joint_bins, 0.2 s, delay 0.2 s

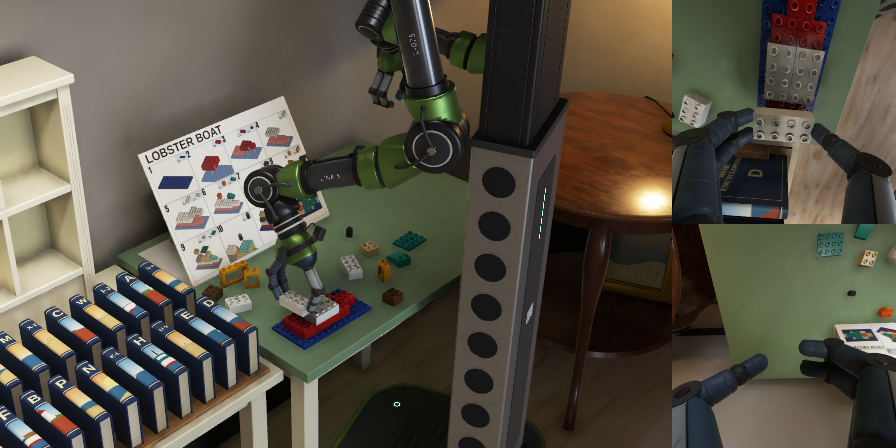R joints 4 -28 127 -41 -103 -88, 260 -305 995, 0 0 -100, 26 97 0, 30, tips 0 -24 130, 12 23 131, -12 23 131. L joints 10 -22 94 -17 -108 -27, 217 276 824, 0 0 -100, -96 29 0, 59, tips 0 37 145, 12 -39 147, -12 -39 146. Torso joints 811. Base. Camera -534 1718 1967, 36 -78 -51, -91 -42 1

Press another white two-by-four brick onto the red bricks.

128 128 128 128 128 128 61 128 128 128 128 128 128 128 128 128 129 130 122 128 133 129 89 128 128 128 128 128 128 128 128 128 128 128 128 128
